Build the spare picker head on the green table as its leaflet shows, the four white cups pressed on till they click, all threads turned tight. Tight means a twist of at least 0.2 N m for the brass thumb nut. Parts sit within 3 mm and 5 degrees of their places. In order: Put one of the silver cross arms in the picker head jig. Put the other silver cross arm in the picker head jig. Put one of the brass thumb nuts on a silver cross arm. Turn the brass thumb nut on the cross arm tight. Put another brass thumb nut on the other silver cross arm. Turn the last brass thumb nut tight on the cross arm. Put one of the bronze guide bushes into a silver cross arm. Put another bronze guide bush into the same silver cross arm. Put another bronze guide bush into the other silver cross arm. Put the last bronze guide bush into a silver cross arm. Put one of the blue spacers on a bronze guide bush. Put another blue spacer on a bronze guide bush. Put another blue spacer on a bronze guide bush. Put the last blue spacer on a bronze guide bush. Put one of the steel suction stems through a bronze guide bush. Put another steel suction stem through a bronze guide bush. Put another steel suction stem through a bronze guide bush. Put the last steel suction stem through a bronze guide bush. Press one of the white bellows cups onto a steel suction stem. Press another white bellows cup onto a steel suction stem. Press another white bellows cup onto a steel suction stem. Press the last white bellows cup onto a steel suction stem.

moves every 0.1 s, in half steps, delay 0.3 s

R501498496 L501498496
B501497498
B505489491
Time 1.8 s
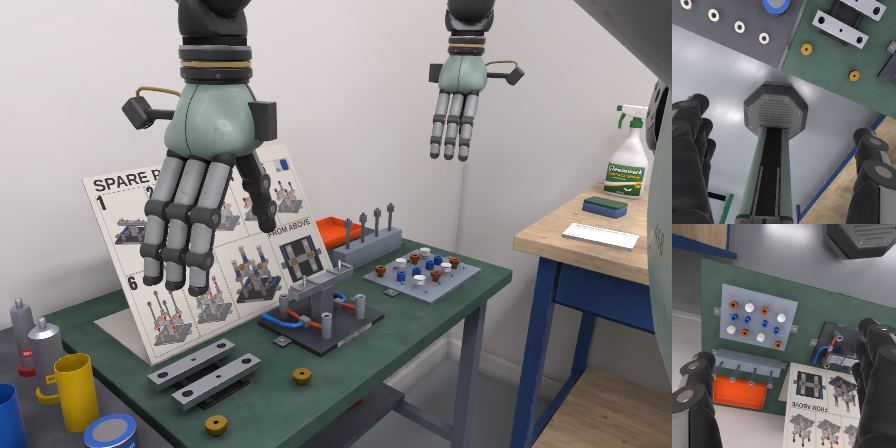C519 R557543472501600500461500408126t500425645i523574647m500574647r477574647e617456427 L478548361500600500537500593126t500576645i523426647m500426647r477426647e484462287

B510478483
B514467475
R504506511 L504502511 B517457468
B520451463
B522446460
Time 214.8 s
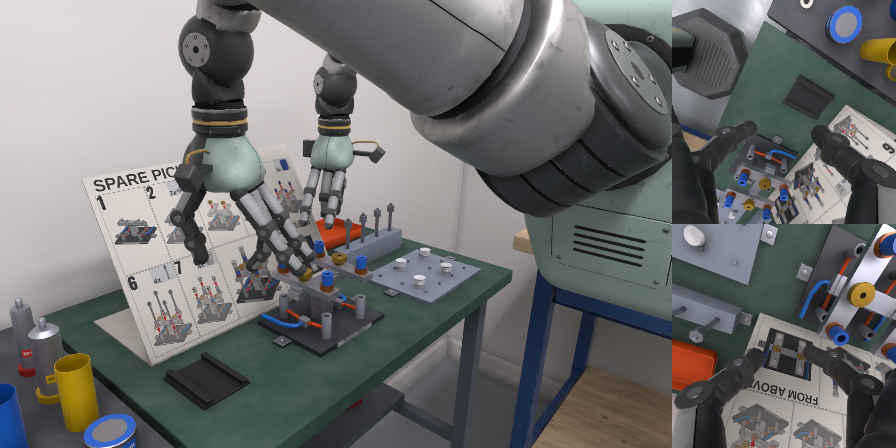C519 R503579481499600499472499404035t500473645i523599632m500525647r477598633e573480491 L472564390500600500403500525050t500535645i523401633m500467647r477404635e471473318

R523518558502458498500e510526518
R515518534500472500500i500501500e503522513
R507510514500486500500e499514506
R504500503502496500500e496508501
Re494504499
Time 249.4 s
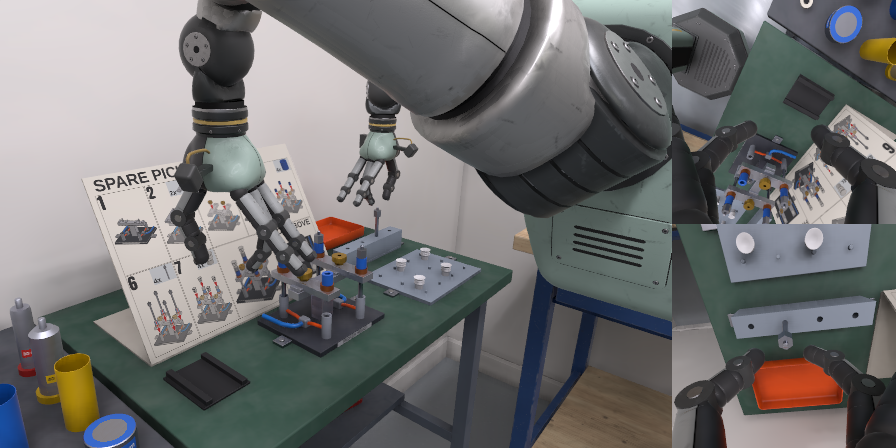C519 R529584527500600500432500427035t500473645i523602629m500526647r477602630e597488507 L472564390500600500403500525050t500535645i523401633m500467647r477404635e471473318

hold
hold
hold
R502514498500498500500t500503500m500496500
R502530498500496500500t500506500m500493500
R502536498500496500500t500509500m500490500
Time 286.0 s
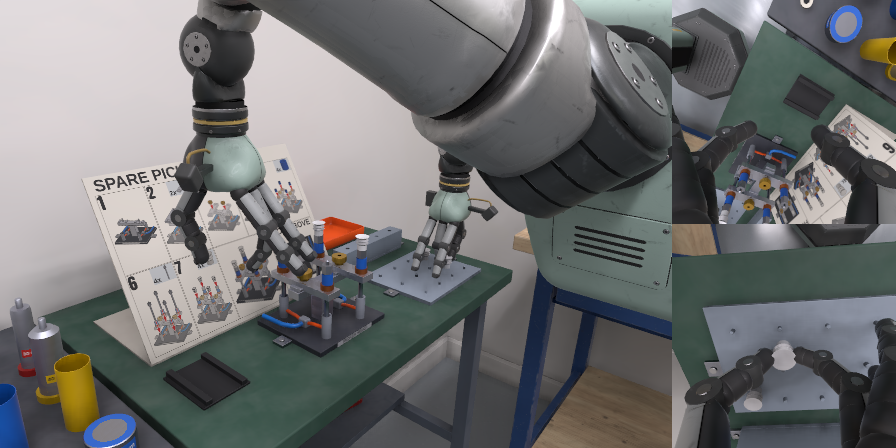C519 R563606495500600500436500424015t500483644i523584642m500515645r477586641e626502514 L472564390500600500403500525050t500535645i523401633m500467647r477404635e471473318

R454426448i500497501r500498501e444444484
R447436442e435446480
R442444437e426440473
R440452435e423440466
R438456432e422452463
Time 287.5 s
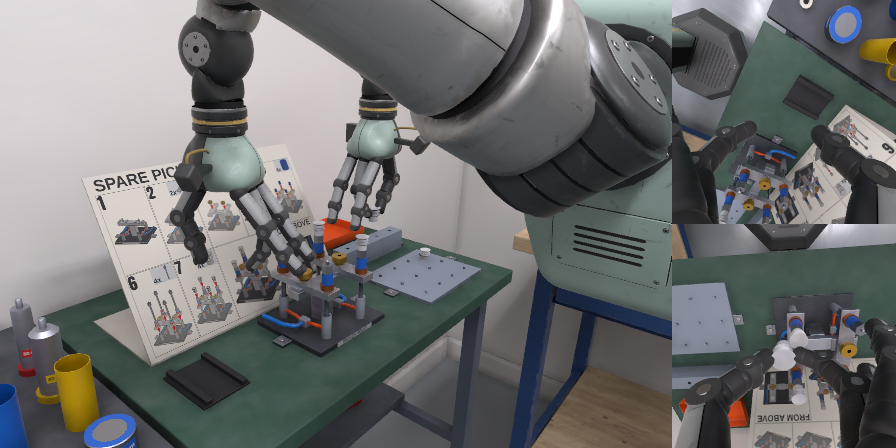C519 R518566449500600500436500424014t500483644i523578645m500515645r477578645e576471488 L471564390500600500403500525050t500535645i523401633m500467647r477404635e471473318

R468522465
R486522481
R497514493
hold
hold
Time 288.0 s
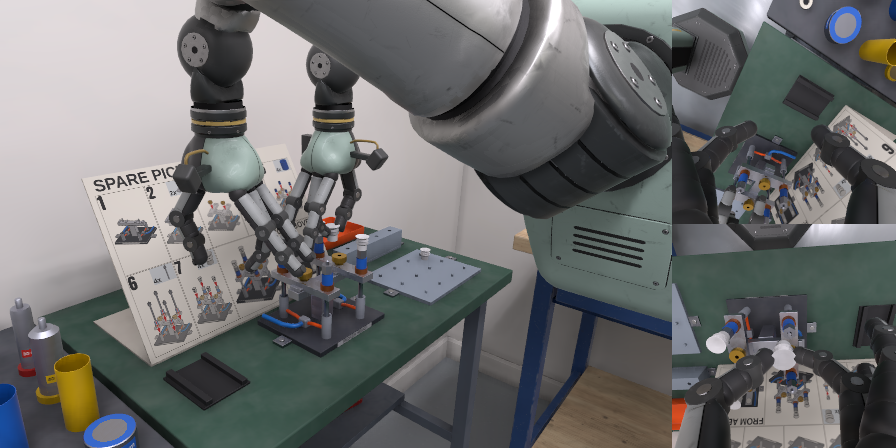C519 R502570433501600501435501424014t500483644i523578645m500515645r477578645e560473474 L471564389500600500403500525050t500535645i523401633m500467647r477404635e471473318

hold
hold
hold
hold
R506498501
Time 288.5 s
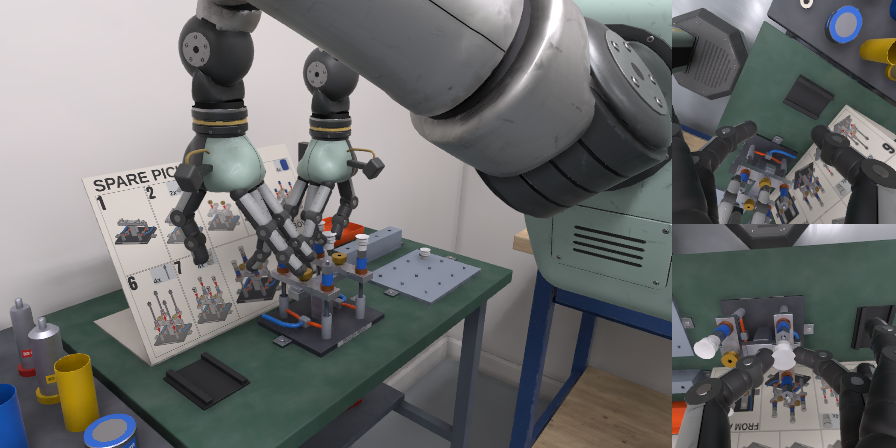C519 R502571432500600500435500424014t500483644i523578645m500515645r477578645e559475473 L472564390500600500403500525050t500535645i523401633m500467647r477404635e471473318

hold
R504498501
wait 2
R504502501
R502504502498500502500
R502506502
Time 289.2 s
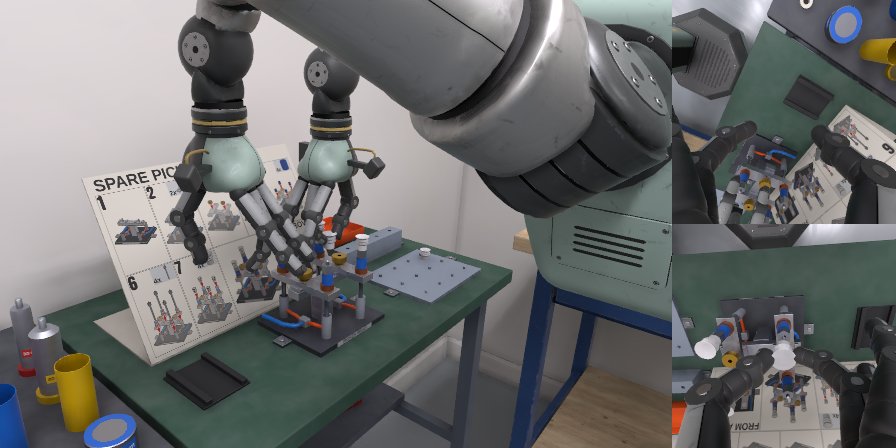C519 R502571432500600500436500424014t500483644i523578645m500515645r477578645e559475473 L471564390500600500403500525050t500535645i523401633m500467647r477404635e471473318

R504508503
R504508503500500502500
R502508500
R502508500
R502508500
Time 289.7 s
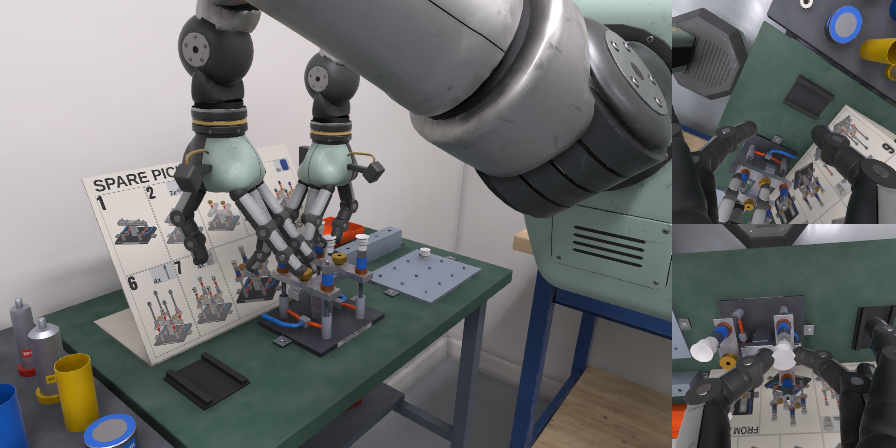C519 R502573432499600499436499424014t500483644i523578645m500515645r477578645e559476474 L471564390500600500403500525050t500535645i523401633m500467647r477404635e471473318

R502508500
R504508501
R504508501
R502506500
R502506498
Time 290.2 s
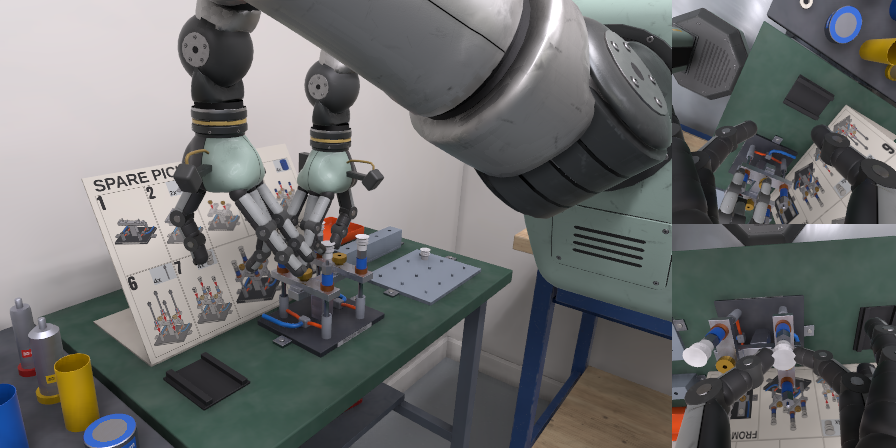C519 R501576432499600499436499424014t500483644i523578645m500515645r477578645e558477475 L471564390500600500403500525050t500535645i523401633m500467647r477404635e471473318

R504508499
R504508501
R504508501
R504508501
R504510501
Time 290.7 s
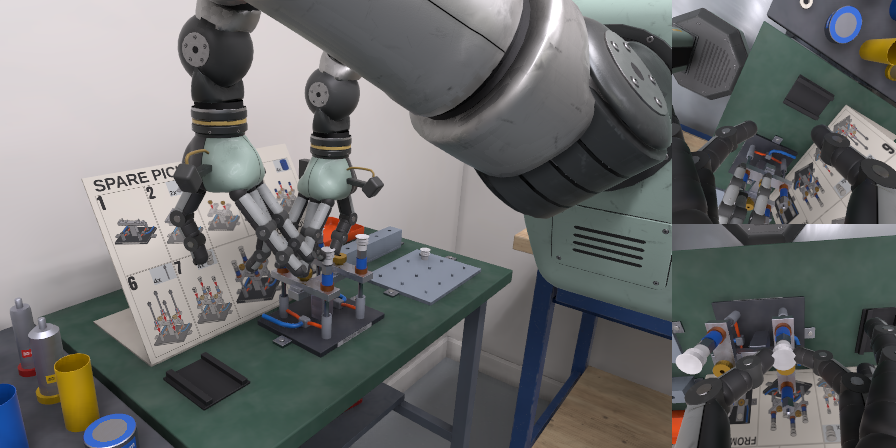C519 R501578432499600499436499424014t500483644i523578645m500515645r477578645e558479475 L471564390500600500403500525050t500535645i523401633m500467647r477404635e471473318

R504514501
R504516501
R504518501
hold
R505514503
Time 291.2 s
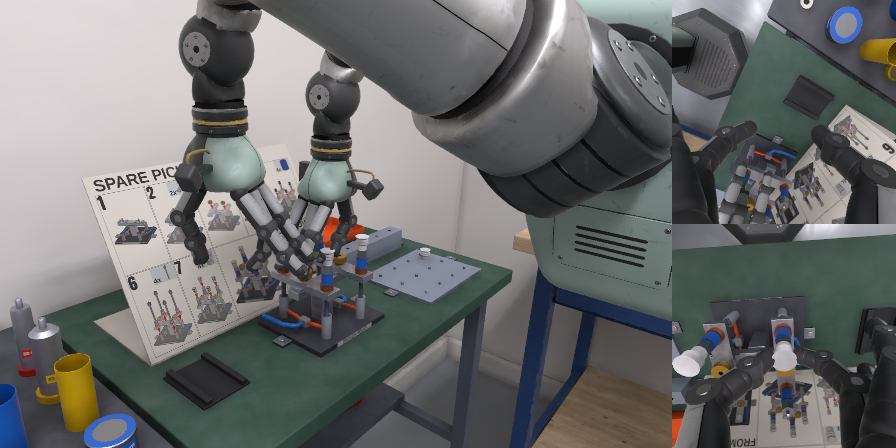C519 R501579432498600499436498424014t500483643i523578645m500515645r477578645e557480475 L472564390500600500403500525050t500535645i523401633m500467647r477404635e470473318

R505510503
R504508501
R504504501
R506502501
R506500501
hold
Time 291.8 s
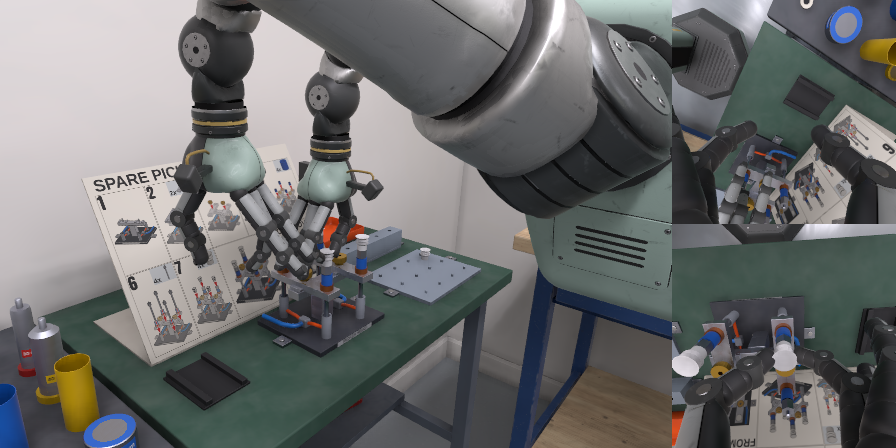C519 R501579432498600499436498424014t500483643i523578645m500515645r477578645e557480475 L472564390500600500403500525050t500535645i523401633m500467647r477404635e470473318

hold
Rt500517493m500473487
Rt500506498m500490497
Rt500499500m500500501
R504500501m500501500
hold
Rt500499500m500500499
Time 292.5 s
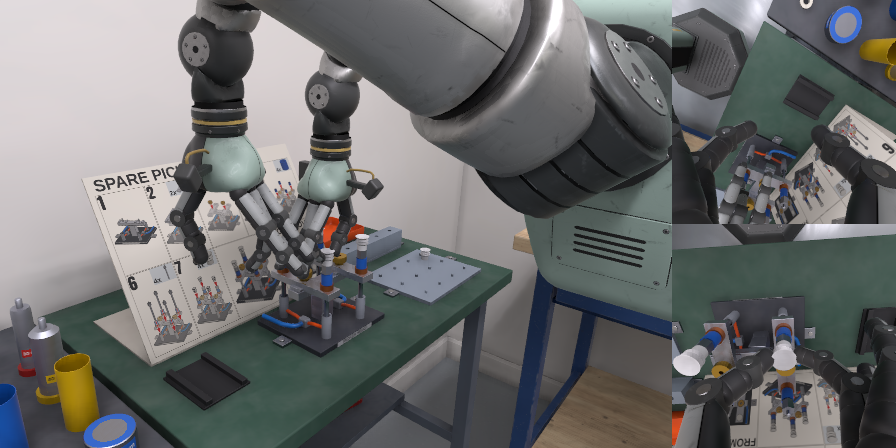C519 R501579432499600499436498424015t500483643i523578645m500515645r477578645e558480476 L471564390500600500403500525050t500535645i523401633m500467647r477404635e471473318

Rt500497500m500502500
R504494499t500492500i500508496m500508500r500508496
R504482499t500488501i500514492m500512501r500514492e505488497
R505470503t500491501i500514492r500514492e511480498
R513458517i500513491m500505500r500513491e523474509
R525452536i500510493m500502500r500511492e538472524
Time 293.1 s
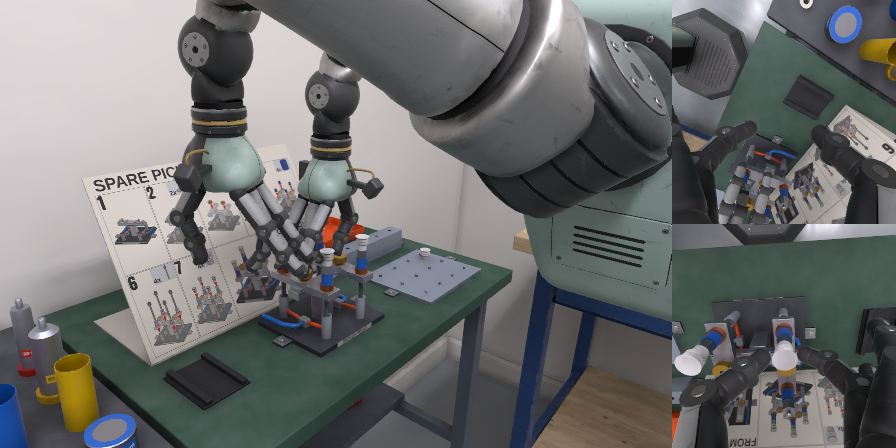C519 R501579432499600499436499424024t500478644i523580644m500520646r477580645e558480476 L471564390500600500403500525050t500535645i523401633m500467647r477404635e471473318

R541460559i500508494r500509493e553476541
R555476579i500506495e564486554
R560492588t500499500e568496557
R561502590r500501499e568502555
R560508588e569506551
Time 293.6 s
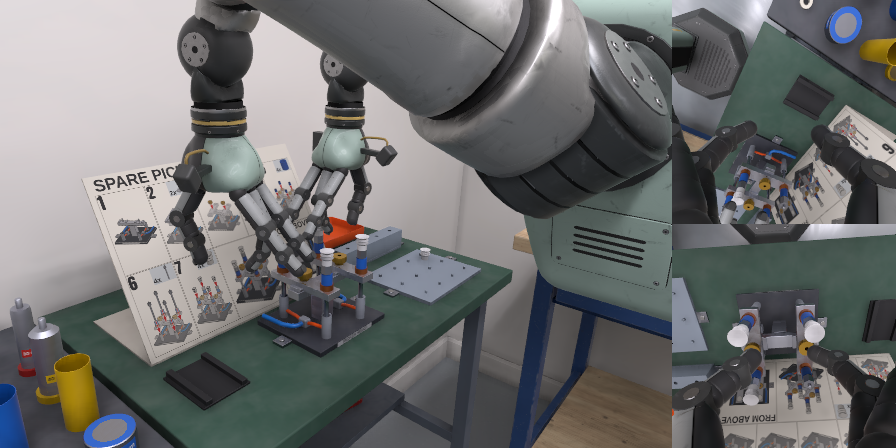C519 R508568442498600499436498424042t500470645i523600632m500529646r477601631e566473481 L471564390500600500403500525050t500535645i523401633m500467647r477404635e471473318

R558514587e568510547
R558520587r500502498
R560522588
R560526586502500498500
R558530583e559520529
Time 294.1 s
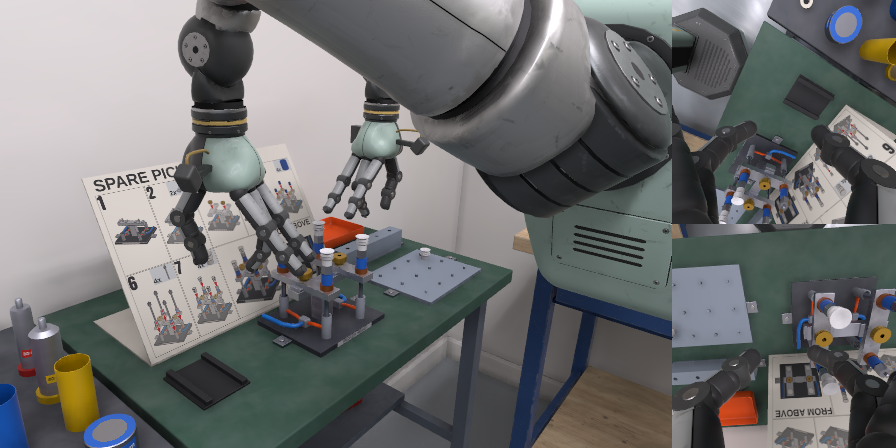C519 R523570466498600499436498424042t500469645i523602629m500529646r477601631e586473496 L471564390500600500403500525050t500535645i523401633m500467647r477404635e471473318

R556534585e558522524
R554536583e556528524
R555540581e553530521
R552544576e545528518
R550550576e540536516
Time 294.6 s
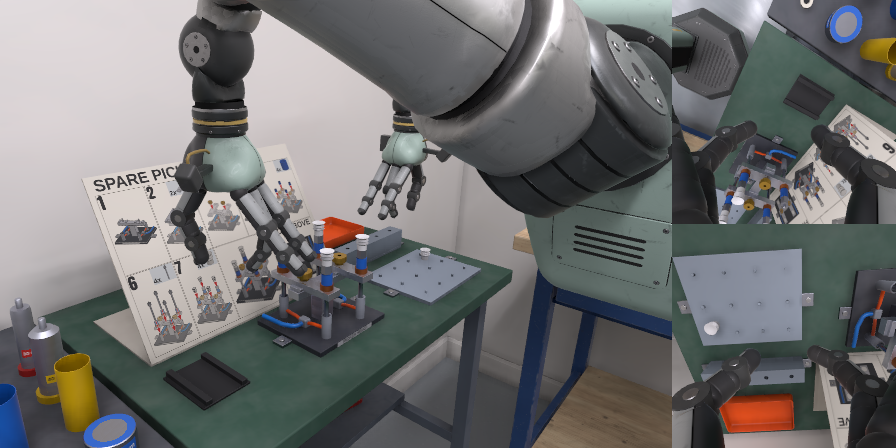C519 R539579490499600499436499423042t500469645i523602629m500529646r477601631e605479505 L472564390500600500403500525050t500535645i523401633m500467647r477404635e471473318

R549556571e539554520
R541562559e529556518
R532562545e516550513
R519550526502500498500e504548511
R508534510e496534507
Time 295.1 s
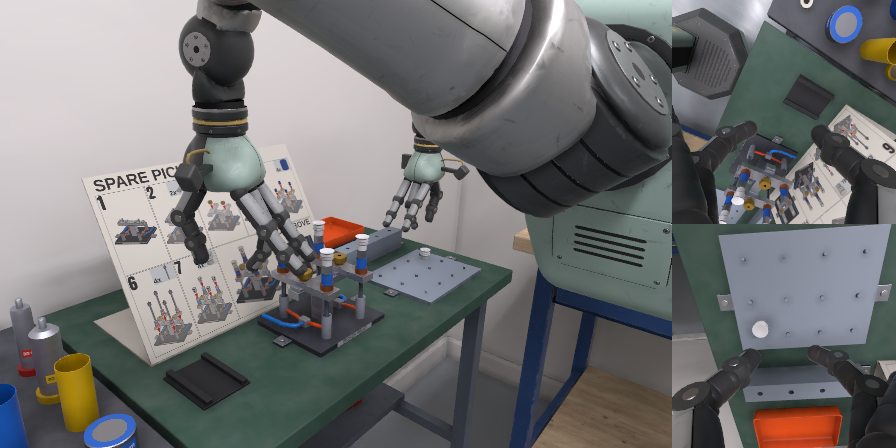C519 R551591509499600499436499423042t500469645i523602629m500529646r477601631e619489511 L472564390500600500403500525050t500535645i523401633m500467647r477404635e471473318

R504518503e495514503
hold
hold
hold
hold
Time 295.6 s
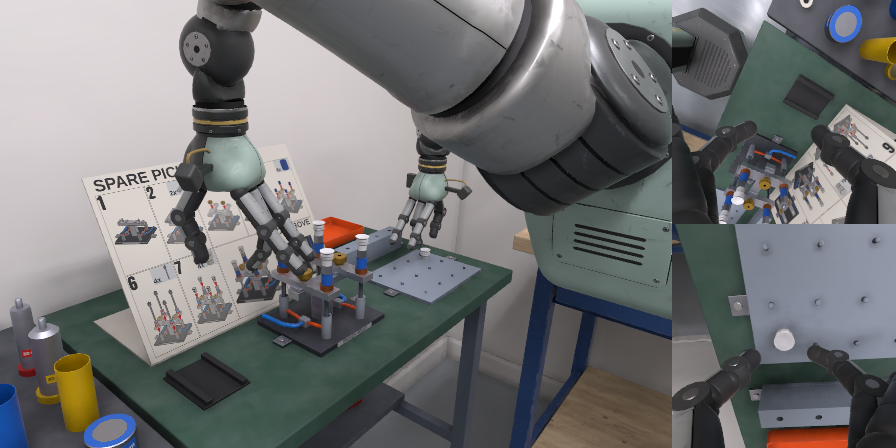C519 R555603516500600500436500423042t500469645i523602629m500529646r477601631e622499513 L472564390500600500403500525050t500535645i523401633m500467647r477404635e470473318

hold
R501498496
R499498496
hold
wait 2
R502514498t500503500m500497500r500502498
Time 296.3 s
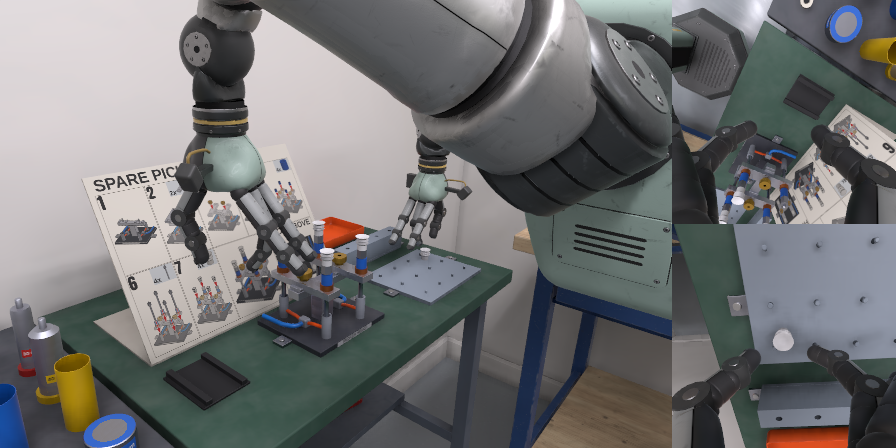C519 R555603516500600500436500423042t500469645i523602629m500529646r477601631e622499513 L472564390500600500403500525050t500535645i523401633m500467647r477404635e470473318

R502530498t500506500m500493500
R502536498t500509500m500490500
R500532500t500511500m500489500
R502518498t500511500m500489500e497522504
Rt500503500m500495499r500502498e504520503
Rt500511496i500497503m500483493r500499500
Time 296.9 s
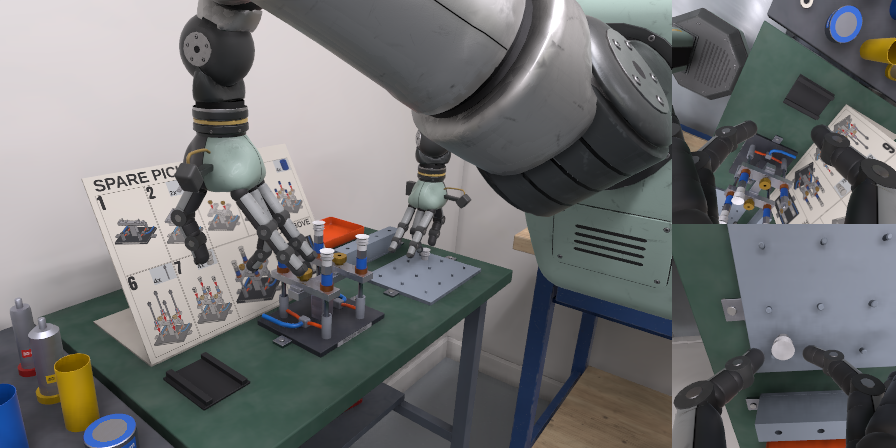C519 R555608516500600500436500423035t500472645i523602629m500525646r477600631e620502514 L472564390500600500403500525050t500535645i523401633m500467647r477404635e471473318

Rt500519491i500495504m500470484r500497502
Rt500524488i500494505m500465479r500495504
R500496498i500494505m500466480r500496503
R500486498t500524489i500494505m500465480r500497502
R500470498t500523489i500493505r500498502
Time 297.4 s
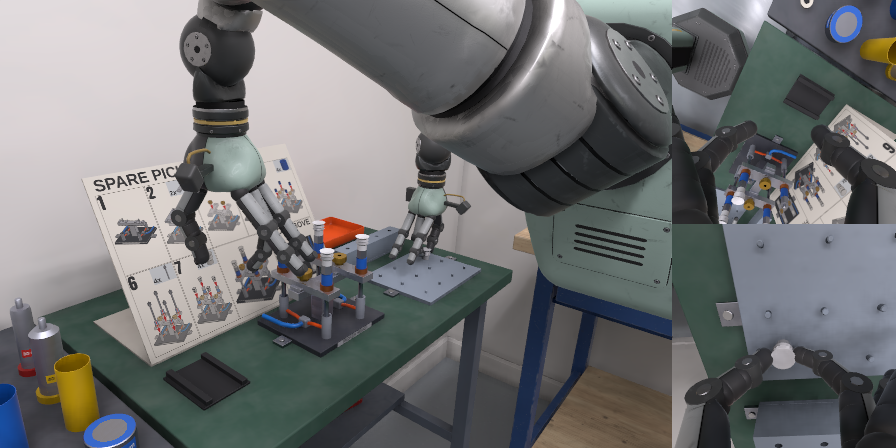C519 R555611516500600500436500423015t500482644i523600631m500515646r477596634e621505514 L472564390500600500403500525050t500535645i523401633m500467647r477404635e470473318

R499452496i500493504
R494438491i500493504
R480424478i500493504r500499500e486454491
R465414464i500493504r500498501e470444488
R451416451i500493504r500496502
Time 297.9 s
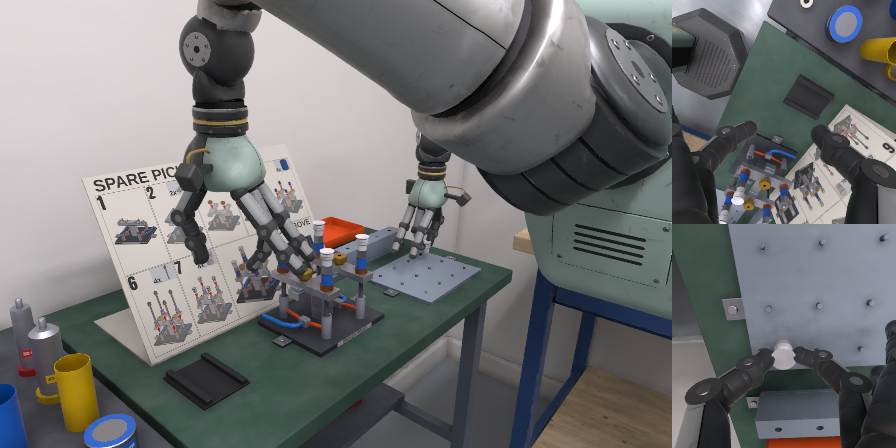C519 R555607516500600500436500423014t500483644i523591638m500515645r477589640e622502514 L472564390500600500403500525050t500535645i523401633m500467647r477404635e470473318

R442430443i500494503r500495503e442452484
R435440438e431452480
R428446432r500496502e423446470
R429456430e421452465
R427462430e421468465
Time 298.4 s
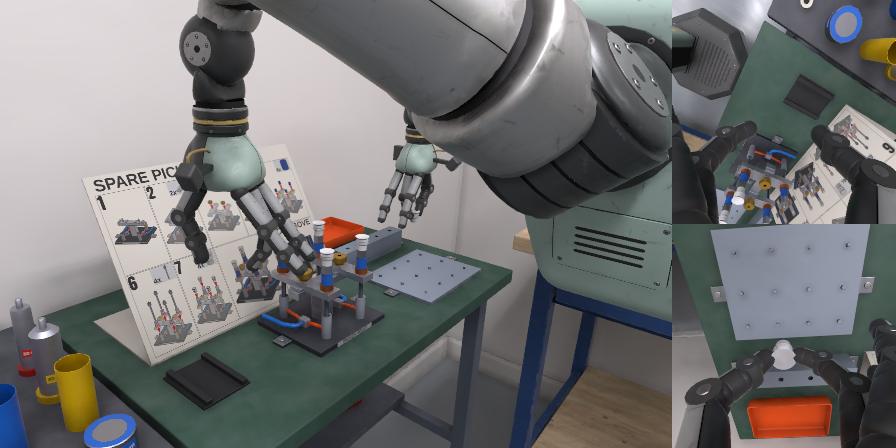C519 R544585505500600500436500423014t500483644i523580644m500515645r477586642e614490511 L472564390500600500403500525050t500535645i523401633m500467647r477404635e471473318

R427468430i500499500r500498501e419478465
R425472427e418468452
R424476425e418470444
R424480425e420486445
R423482427e421498447
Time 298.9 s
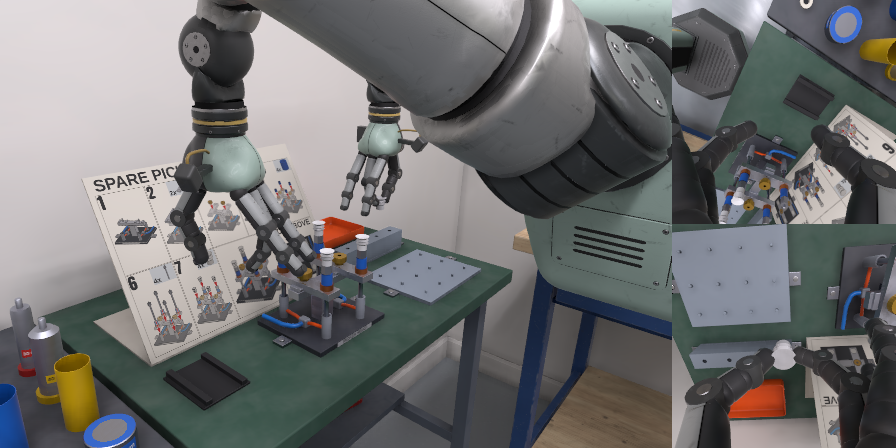C519 R524573487500600500436500423014t500483644i523578645m500515645r477581644e593479502 L472564390500600500403500525050t500535645i523401633m500467647r477404635e471473318

R423486427e422502443
R423492427e423506437
R425498427e424512431
R430504433e431516431
R439510440
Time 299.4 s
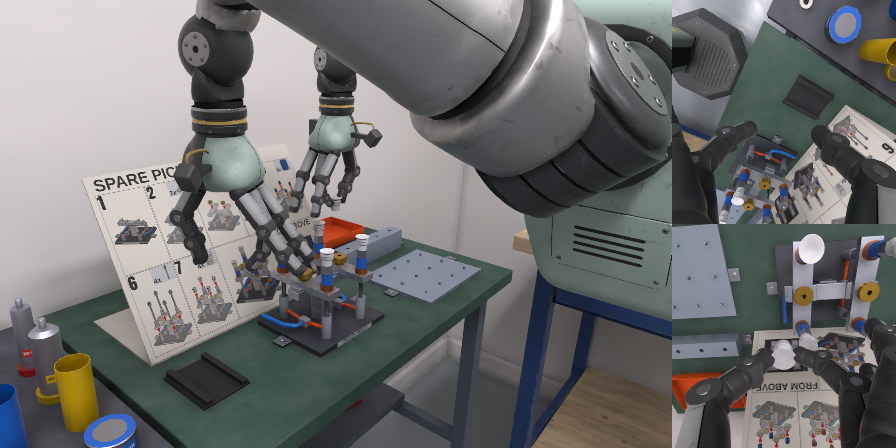C519 R502568467500600500436501424014t500483644i523577645m500515645r477580644e571474486 L471564390500600500403500525050t500535645i523401633m500467647r477404635e471473318

R457516459
R478518477
R494510491
hold
hold
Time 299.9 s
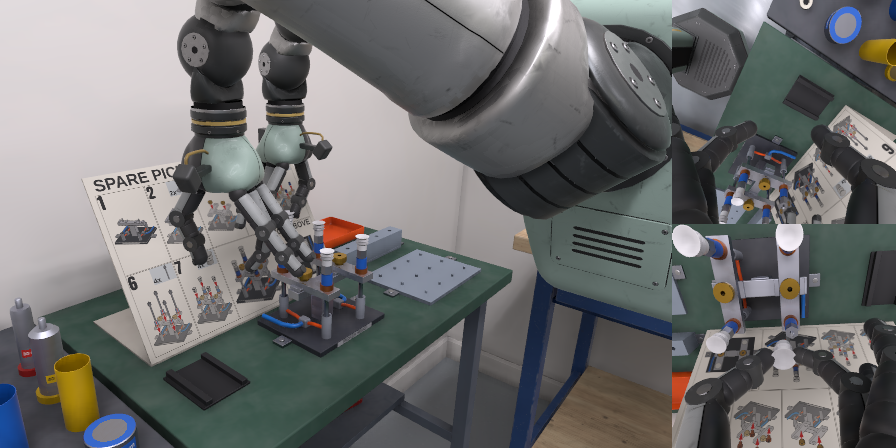C519 R483570450501600500436501423014t500483644i523577645m500515645r477580645e554478469 L471564389500600500403500525050t500535645i523401633m500467647r477404635e471473318

hold
hold
hold
R504498503
R505498503
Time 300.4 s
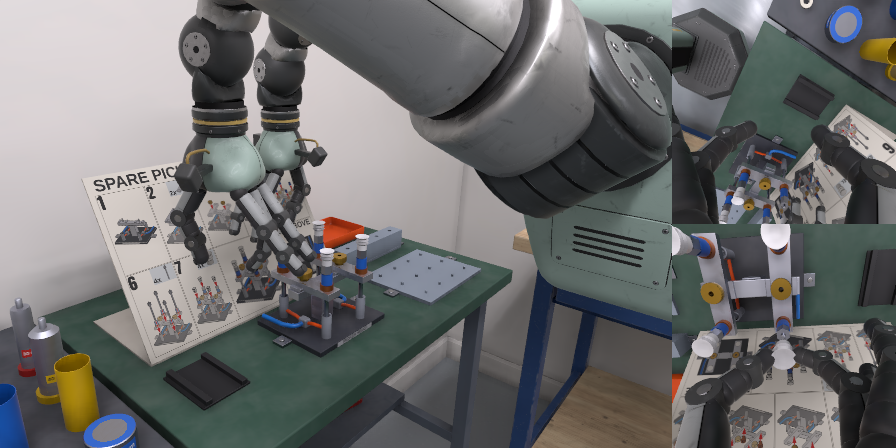C519 R482571449500600500436500423014t500483644i523577645m500515645r477580645e553479468 L472564390500600500403500525050t500535645i523401633m500467647r477404635e471473318

hold
hold
hold
R504500501
R504504501498500502500
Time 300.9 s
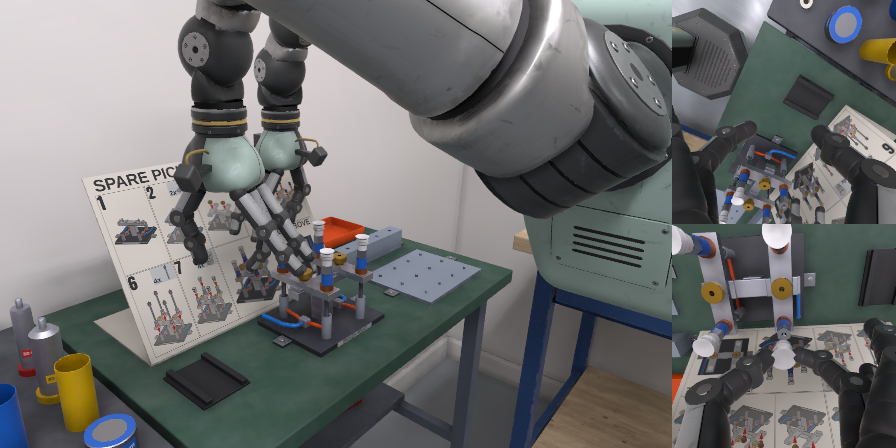C519 R482571449500600500436500423014t500483644i523577645m500515645r477580645e553479468 L471564390500600500403500525050t500535645i523401633m500467647r477404635e471473318

R504508501
R504508501497500504500
R504508501
R504506499
R504508499
R504508499
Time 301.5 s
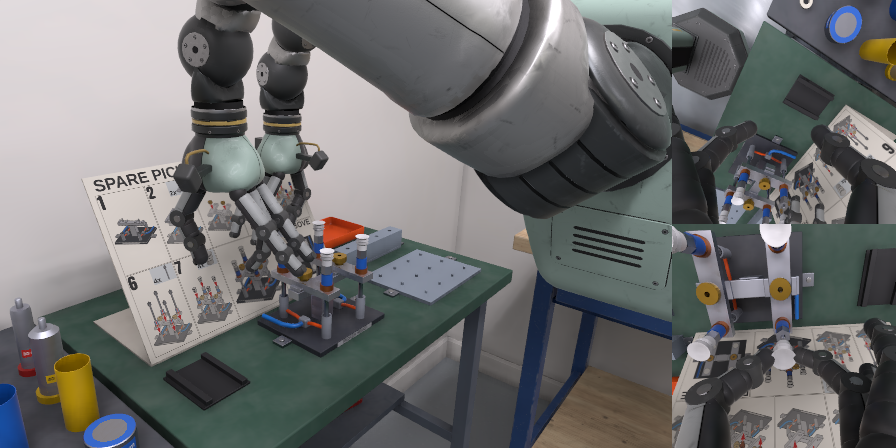C519 R482573449498600499436498424014t500483644i523577645m500515645r477580645e553480470 L471564390500600500403500525050t500535645i523401633m500467647r477404635e471473318

R504508501498500502500
R504506501
R504506501500500500500
R502506500
R502508500
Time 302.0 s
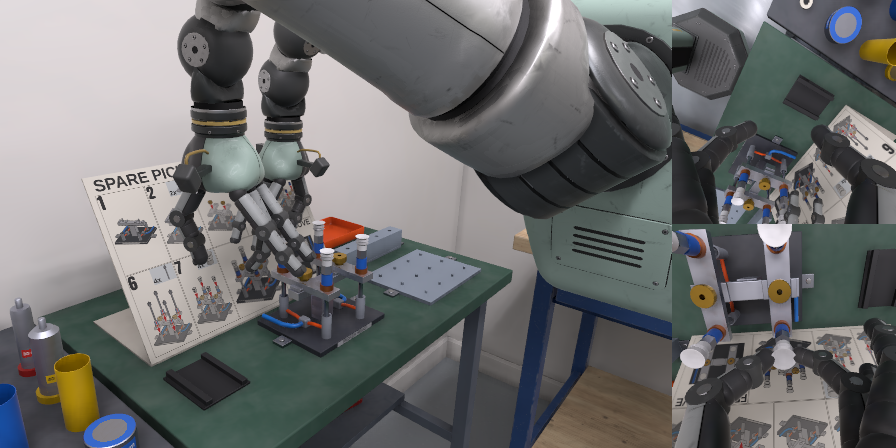C519 R482576449498600498436497423014t500483644i523577645m500515645r477580645e553482471 L471564390500600500403500525050t500535645i523401633m500467647r477404635e471473318

R504508499
R504508499
R504508501
R504508501
R504510501
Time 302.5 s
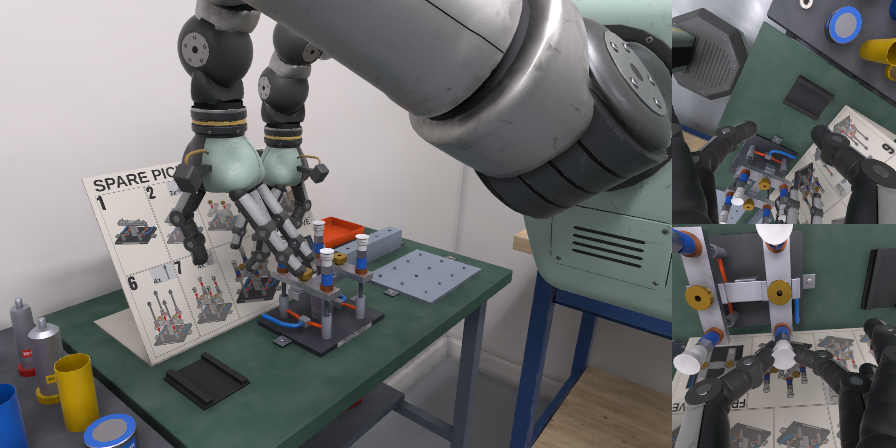C519 R482578449498600498436497423014t500483644i523577645m500515645r477580645e553483471 L471564390500600500403500525050t500535645i523401633m500467647r477404635e471473318

R504512501
R504516501
R504516501
hold
R504512501
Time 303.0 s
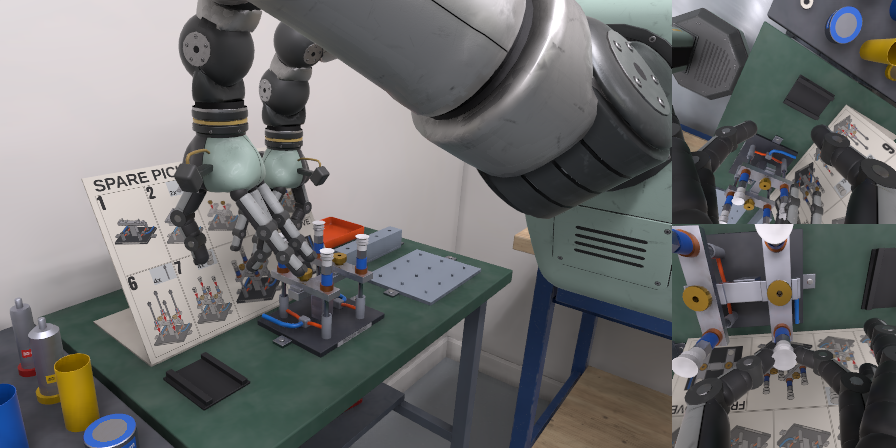C519 R482579449498600498436497423014t500483643i523577645m500515645r477580645e553484472 L472564389500600500403500525050t500535645i523401633m500467647r477404635e471473318

R504510501
R504506501
R504504501
R504500499
R506498499
hold
R504498501
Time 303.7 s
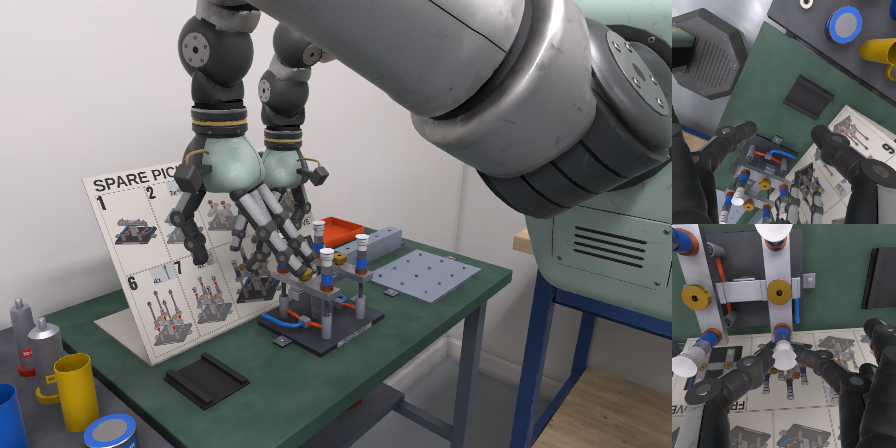C519 R482579449498600498436497423014t500483643i523577645m500515645r477580645e553484472 L471564390500600500403500525050t500535645i523401633m500467647r477404635e471473318

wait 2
Rt500512496m500480492
Rt500499500m500499500
Rm500501500
hold
Rt500500499
Rt500499500i500502499m500501500r500501499
Rt500495500i500503499m500505500r500503499
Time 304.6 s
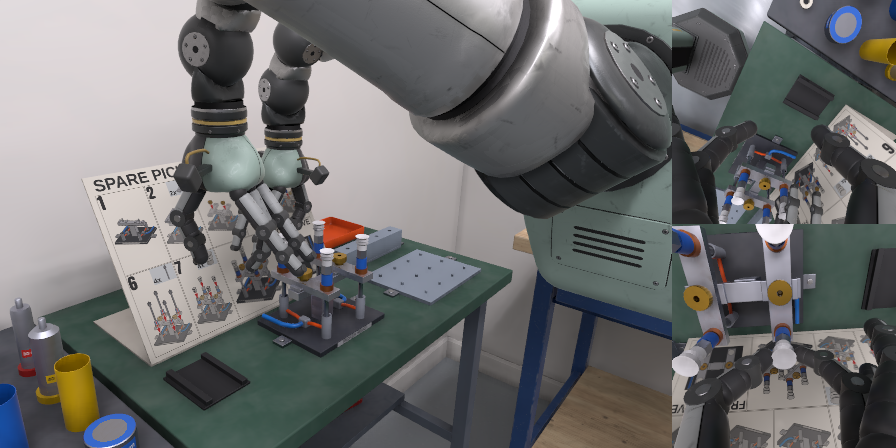C519 R482579449498600498436497423018t500481644i523577645m500517646r477580645e553484472 L471564390500600500403500525050t500535645i523401633m500467647r477404635e471473318

R504494501t500489501i500514493m500511500r500512493
R504484501t500486501i500517491m500513500r500514492
R506472501t500486501i500515490m500513500r500515490
R517458508t500487500i500510492m500511500e516472503
R534448515t500492500i500508493r500506495e530462514
R556450528r500504497
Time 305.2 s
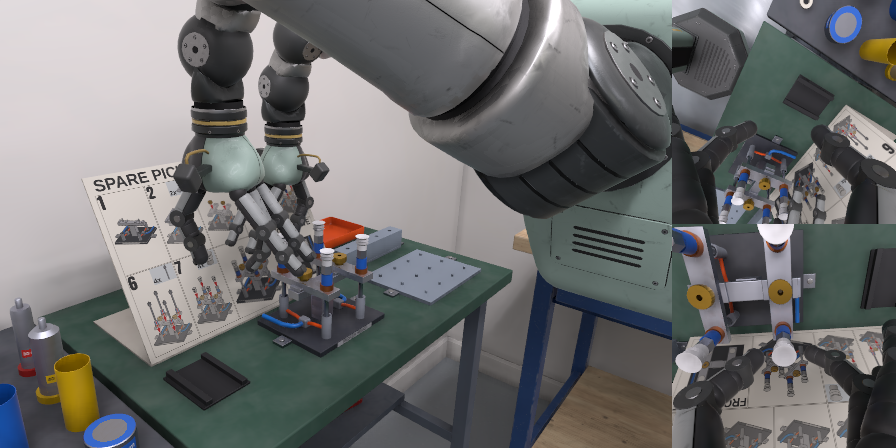C519 R482577449498600498436497423040t500470644i523592638m500529646r477592638e553483472 L471564390500600500403500525050t500535645i523401633m500467647r477404635e471473318

R574456538i500504497m500502500
R584464546500500498500r500504496
R588472549e572474549
R588478547r500502498e578462537
R591480545502500498500e581466533
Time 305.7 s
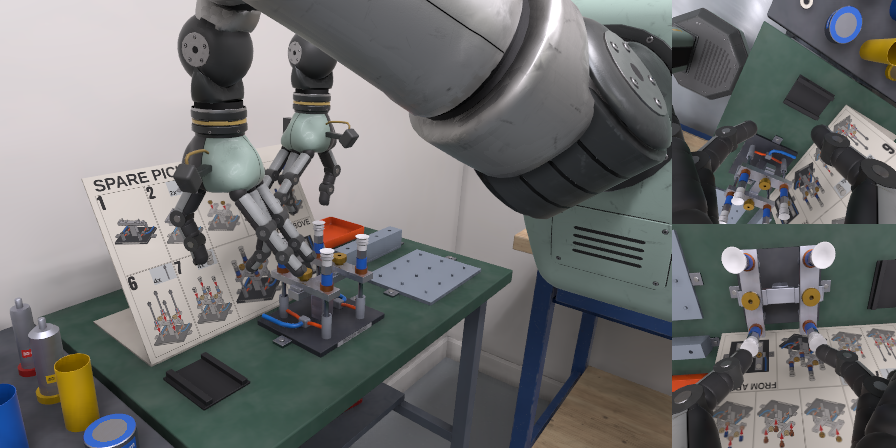C519 R493566454498600498436497423058t500461644i523602630m500537646r477600632e564475479 L471564390500600500403500525050t500535645i523401633m500467647r477404635e471473318

R591484545e580482537
R588488547e580494539
R588492549e581498535
R590494549e583502531
R590496549500502498500e584506528
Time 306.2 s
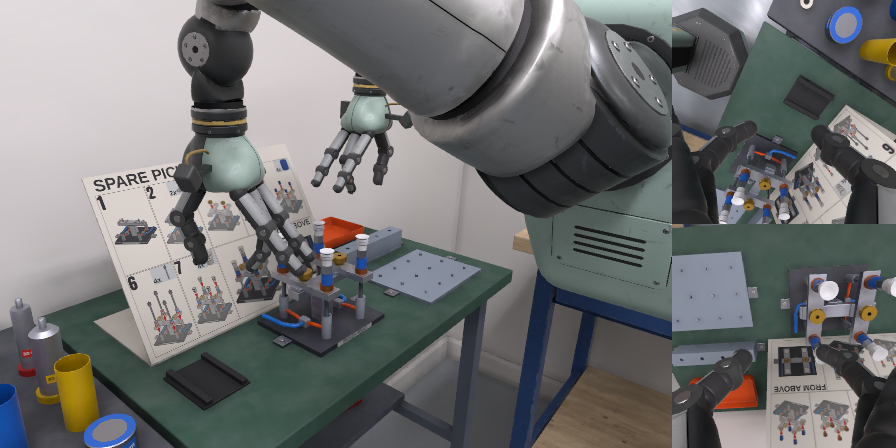C519 R519560468498600499436498423059t500461644i523603629m500537646r477603629e587467492 L472564390500600500403500525050t500535645i523401633m500467647r477404635e471473318

R590498547
R590502547
R588504547502500498500
R581510543
R568514535e560520506
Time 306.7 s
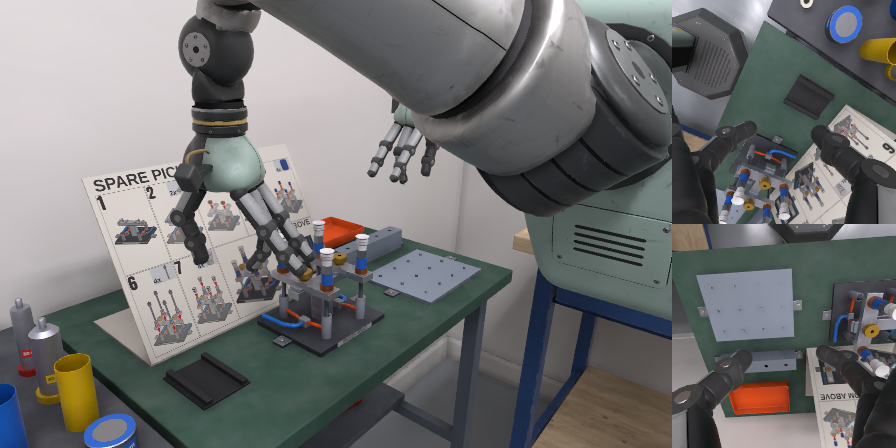C519 R543559482499600499435498424059t500461644i523603629m500537646r477603629e611468500 L472564390500600500403500525050t500535645i523401633m500467647r477404635e470473318

R546516524500500498500
R528516514
R511510504
R504504499
hold
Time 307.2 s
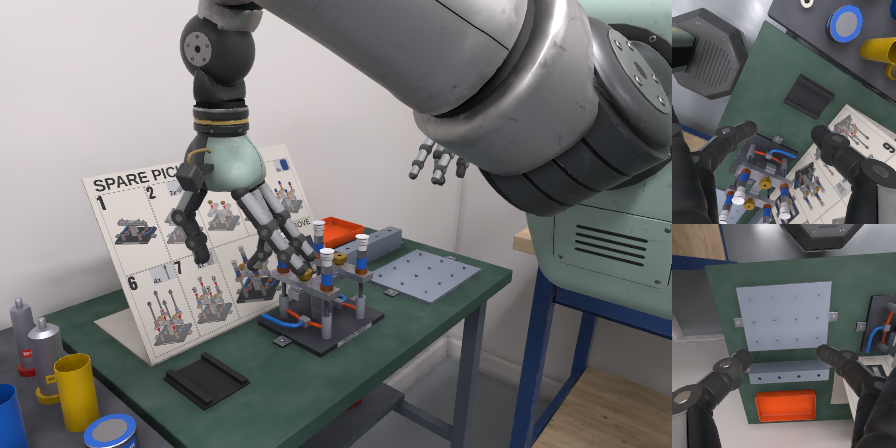C519 R561562491499600499435499424059t500461644i523603629m500537646r477603629e632474504 L472564390500600500403500525050t500535645i523401633m500467647r477404635e470473318

hold
hold
hold
R500498498
hold
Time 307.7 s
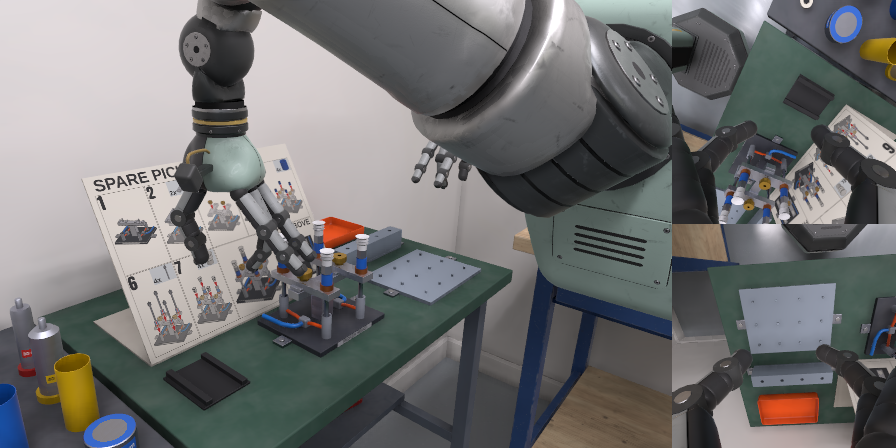C519 R561564492500600500435500424059t500461644i523603629m500537646r477603629e633475505 L472564390500600500403500525050t500535645i523401633m500467647r477404635e471473318

R500498498
hold
hold
hold
hold
